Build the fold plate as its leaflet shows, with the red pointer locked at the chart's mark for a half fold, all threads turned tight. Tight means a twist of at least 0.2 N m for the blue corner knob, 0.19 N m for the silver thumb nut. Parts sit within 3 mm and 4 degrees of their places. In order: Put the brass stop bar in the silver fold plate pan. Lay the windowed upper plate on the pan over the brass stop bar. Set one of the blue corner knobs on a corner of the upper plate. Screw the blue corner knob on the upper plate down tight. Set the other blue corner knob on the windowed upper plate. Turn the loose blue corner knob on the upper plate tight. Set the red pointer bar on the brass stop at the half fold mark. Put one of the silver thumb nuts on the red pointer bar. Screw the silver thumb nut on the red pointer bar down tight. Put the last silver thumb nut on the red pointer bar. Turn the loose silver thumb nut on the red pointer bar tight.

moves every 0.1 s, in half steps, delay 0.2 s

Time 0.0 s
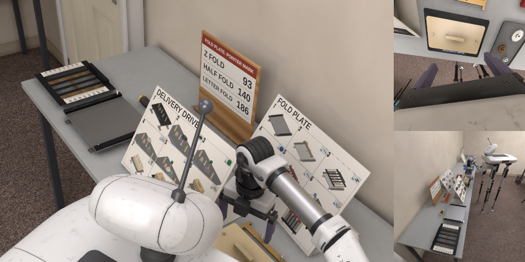C537 R536730451499600501584501446110e582692376

hold
R500496500
R500486500e500486500
R500474500e500472500
R500462500e500460500
R500452500e500456500
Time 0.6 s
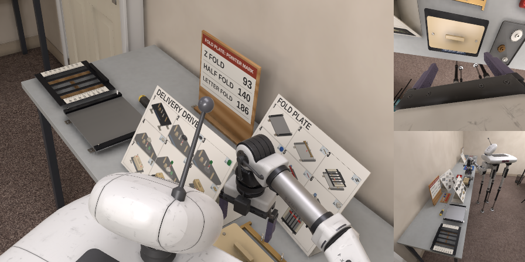C537 R536728451499600501584501446110e582691376

R500444500e498452501
R500450500e498454501
R500456500e500458500
R500460500e500458500
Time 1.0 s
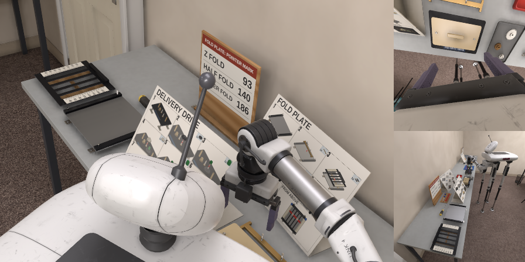C537 R536717451499600501584501446110e582682376

R500458500e500458500
R500460500e500460500
R500460500e500460500
R500462500e500460500
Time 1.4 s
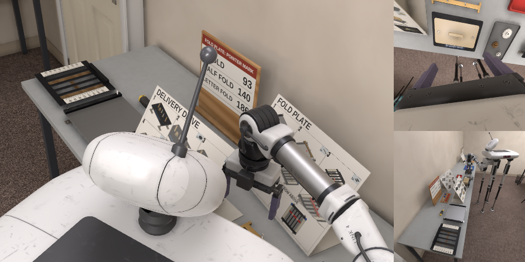C537 R536708451499600501584501446110e582673376

R500462500e500460500
R500462500e500460500
R500460500e500460500
R500460500e500460500
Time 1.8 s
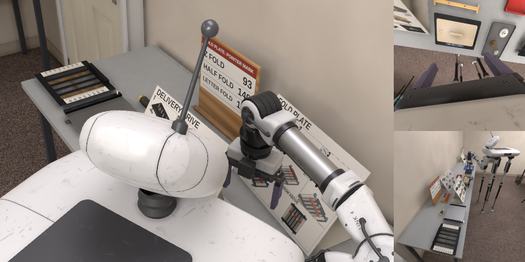C537 R536700451499600501584501446110e582665376

R500464500e502462499
R500474500e502466499
R500488500e502480499
hold
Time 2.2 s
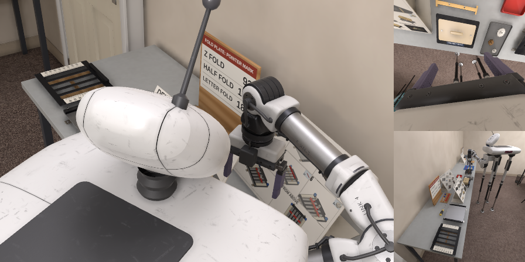C537 R536692451499600501584501446110e582656376

hold
R500498500
hold
R500498500500500500460
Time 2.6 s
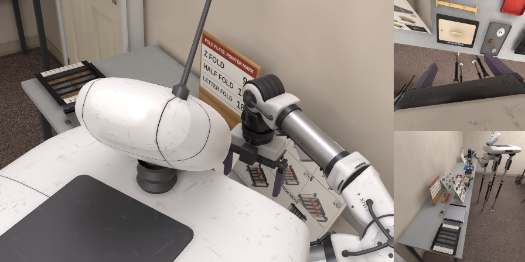C537 R536692451499600500584501446110e582654376

R490494503500496504460
R474486507503490510460
R450472513504478520460
R426458514507468530460
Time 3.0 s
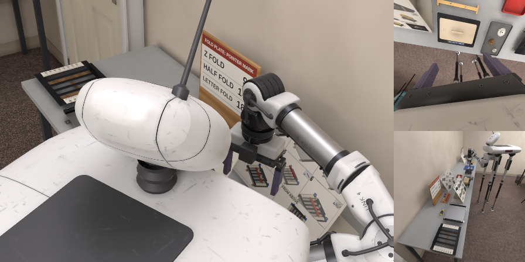C537 R533690452496600501586504449092e582655377

R407442509506456542463
R394426497507446551500e513540570
R399416481506438554500e509544577
R410412466504436554500e506548579
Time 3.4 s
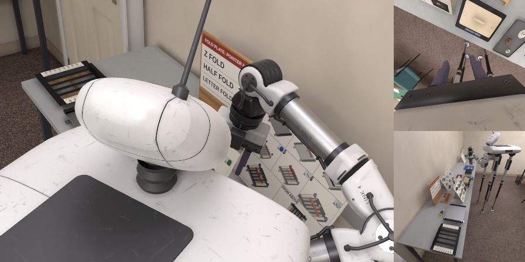C537 R515678453468595501592531477040e585661389

R428412450503434553500e501550579
R447412438502432551500e497552576
R469416428504432550500e492554574
R489418424504432550500e488554572
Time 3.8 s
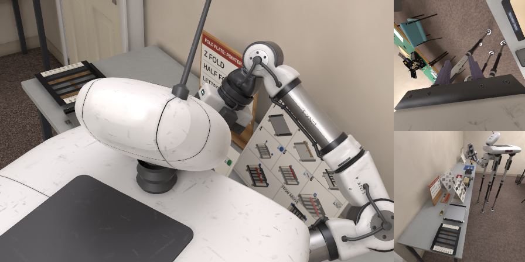C537 R501662446442580485579560515040e586668402

R511424419503430548500e483550570
R531430418504428546500e482550564
R552440418506428545500e478552561
R570450422507428544500e474550561
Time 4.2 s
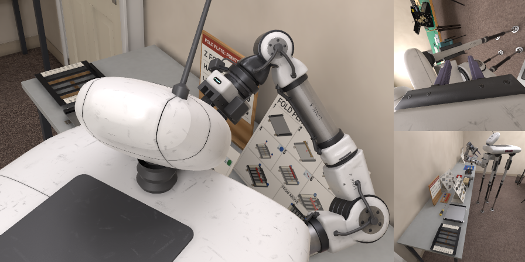C537 R500646429433559456538579547040e584679416

R589464428509426543500e456564584
R601476435511426542500e425578615
R617494447512426539500e399580626
R628510459513426538500e384564618
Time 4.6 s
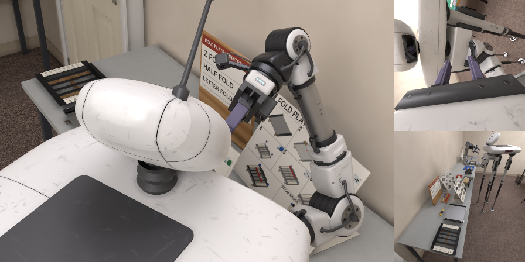C537 R515636413447544428484579560040e578690430

R635530473518426538500e376552604
R638548488520426537500e368534593
R637566506522426533500e362518582
R630582524526428532500e357502572
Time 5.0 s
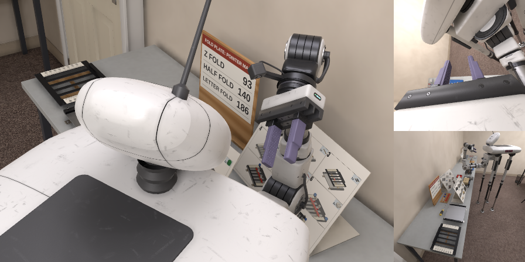C537 R542640405477543413436561547040e556703454

R616596540528434531500e353486560
R603604554529438530500e355468547
R588612567530440527500e358452535
R571616578532444526500e365436522
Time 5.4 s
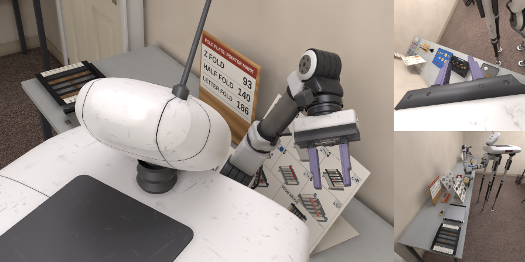C537 R568657410507557418408536518040e528704470

R550620589534448525500
R535620595534452525500e415460502
R517620600534456525500
R499618605536460524500e434466495
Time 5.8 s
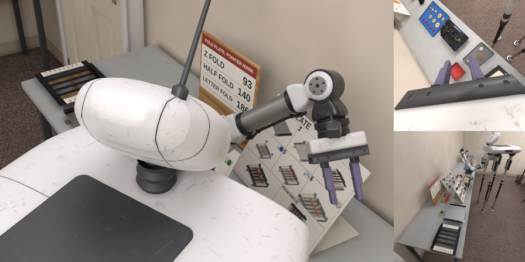C537 R583685429522579442403515483040e499694475

R481614605536464524500e437476493
R468608605536466524500e443486492
R453604604534470525500e452500491
R444600603534474525500e443474487
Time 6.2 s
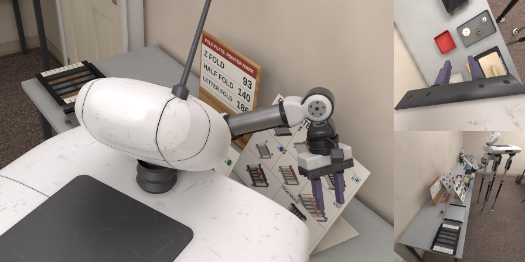C537 R581706449520592466407506463040e489690474

R434600597531476524500e444466484
R428600590528480523500e451482485
R440610575521486518500
R459620558516490512500
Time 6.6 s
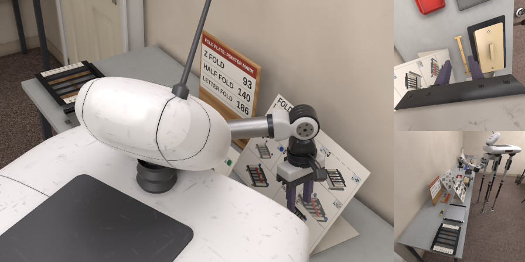C537 R567730472506600492416501445040e475686471

R476618536508494507500
R492610518
R499592507503500501500
R501572502
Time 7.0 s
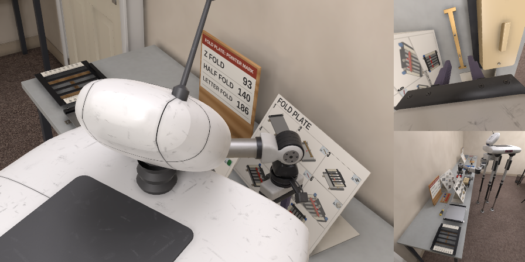C537 R561755481500600499419499441040e471695470

R500548500
R500532500
R502516499
hold
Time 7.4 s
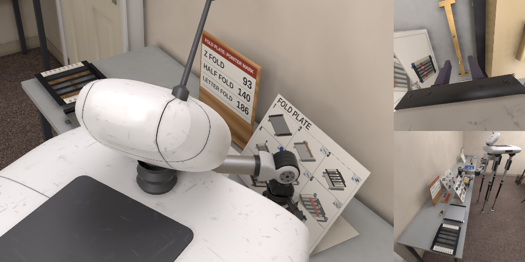C537 R561766481500600500419500442040e472699470

hold
hold
hold
R500514500500502500494
R502530499
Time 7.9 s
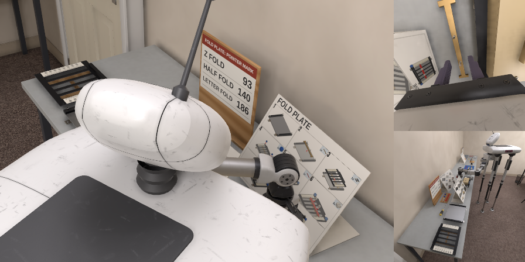C537 R562767481500600500419500442040e472700470

R506552499
R508566498499502498500e507540496
R506564499e506542494
R504550498
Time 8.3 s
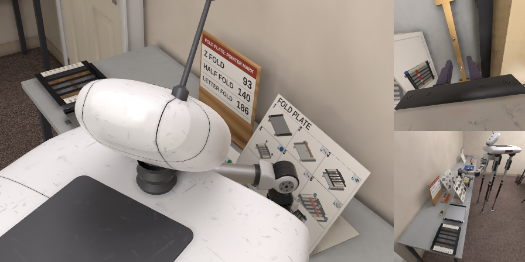C537 R562775480500600500418500443034e473703470

R502534499
R500524500
hold
R500504500
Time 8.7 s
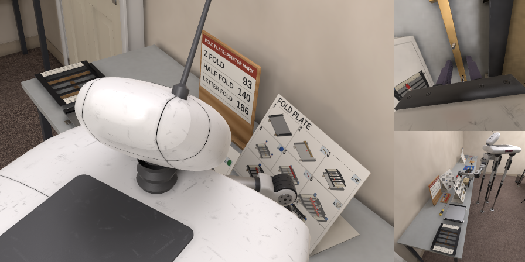C537 R563784480501600500418500443034e474710469

hold
R500500500500500500466
hold
hold
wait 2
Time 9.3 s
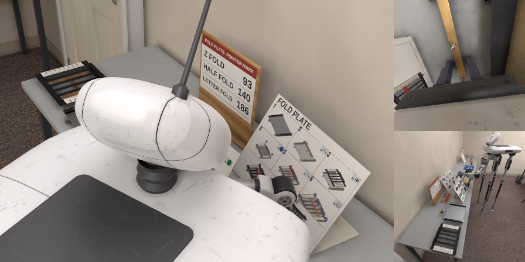C537 R563785480501600500418500443034e474710469

hold
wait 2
R500486500
R500470500
R500438500
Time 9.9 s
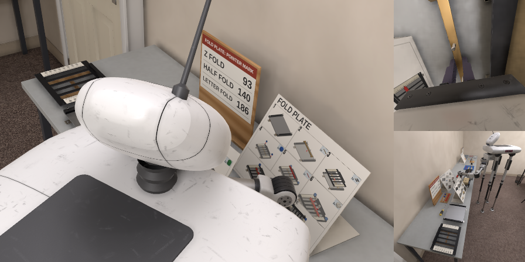C537 R563785480501600500418501443016e474710469

R499408498
R499382498
R494368494
R479368477
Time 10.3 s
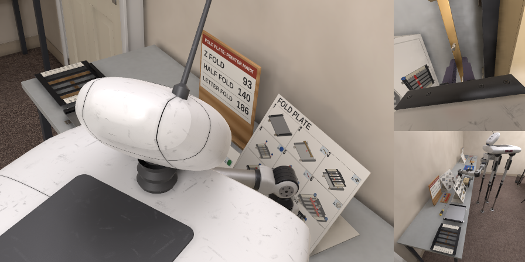C537 R563774480501600500418501443015e473705470

R461382457500502500500
R437410434
R419436416e423474462
R414456410e415490455
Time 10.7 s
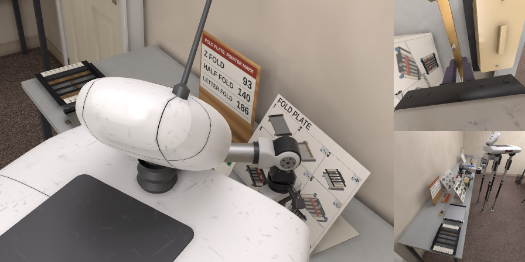C537 R559748476501600500418501443015e468691469

R418466414
R436476430
R451484447
R469490467
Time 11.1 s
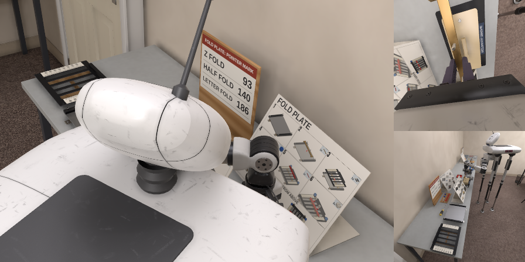C537 R542737459501600500417501444015e451687460

R481492481500502500500
R493496490
R498498496
hold
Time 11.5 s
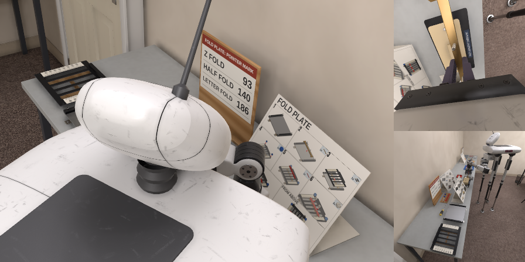C537 R534735451501600500417501444015e444686455

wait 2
B501501500
B502503500
B503506500
B504509500
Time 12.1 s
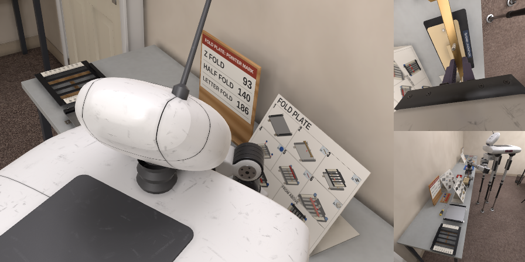C537 R534735450501600500417501444015e443686455

B505511500
B506514500
B508516500
B509519500
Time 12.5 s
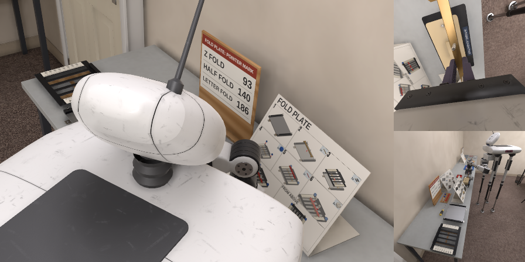C537 R532735454501600500417501444015e442686458

B510521500
B511523500
B513525500
B514527501
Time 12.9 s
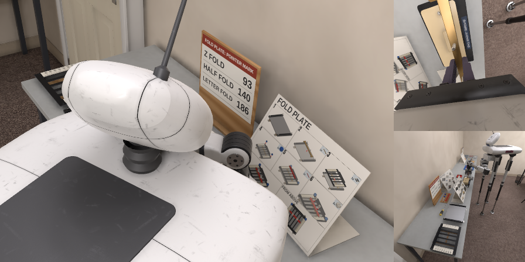C537 R528735461501600500417501444015e437686465

B514529501
B515531500
B516533500
B517535500
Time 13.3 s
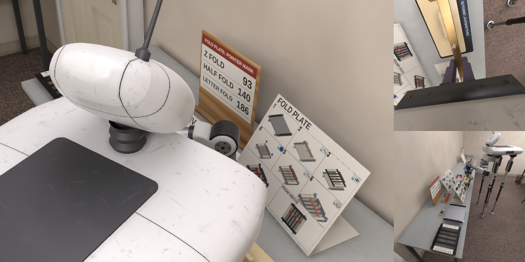C537 R521735472501600500417501444015e431686476

B518537500
B519538500
B520540500
B520541501
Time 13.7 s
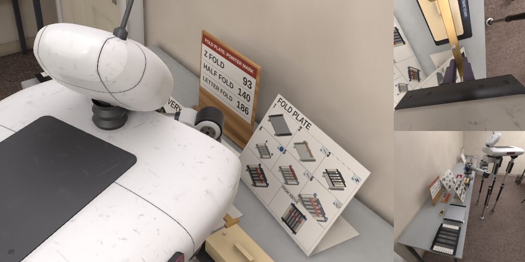C537 R513735485501600500417501444015e422686490

B521543501
B521544500
B522545500
B522545500
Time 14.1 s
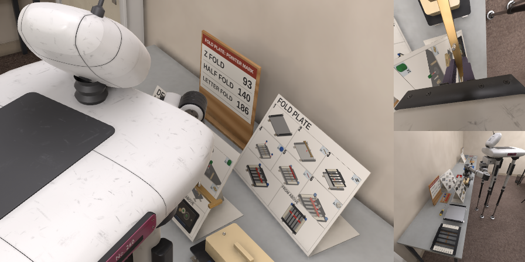C537 R503735502501600500417501444015e412686506

B523546501
B523546500
B523547500
B523548500
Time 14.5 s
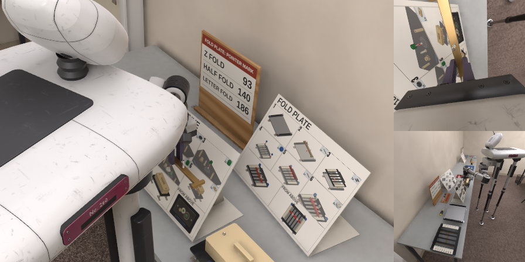C537 R492735520501600500417501444015e401686524

B524548501
B524548501
B524548500
B523548500
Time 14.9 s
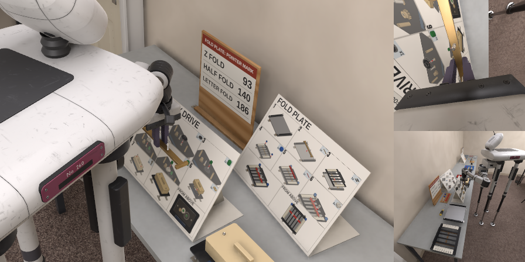C537 R480735539501600500417501444015e390686543

B523547500
B523547500
B523546500
B522546501
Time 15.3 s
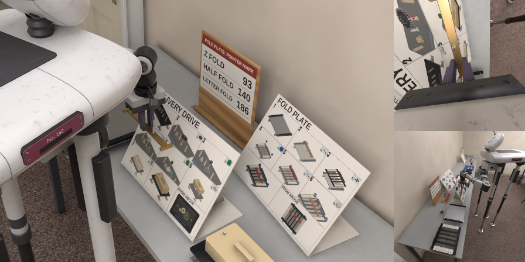C537 R468735558501600500417501444015e378686562

B522545501
B522544500
B521543500
B520542500
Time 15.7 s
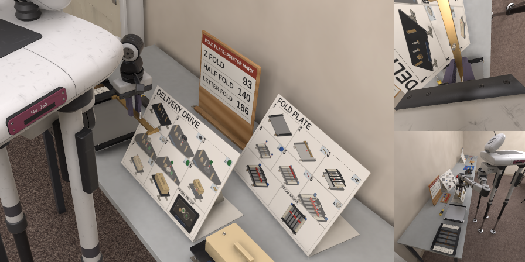C537 R456735579501600500417501444015e364686585

B520540500
B519538500
B518537501
B517536501
